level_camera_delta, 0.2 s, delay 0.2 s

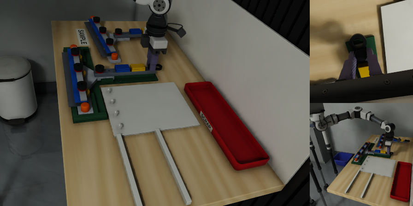R 60 496 806, 1 100 -1, 31 -2 -95, 23. Base. Camera 536, 9 64 77, 99 -15 0

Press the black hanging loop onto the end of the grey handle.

R500523500500500500490 B500500500
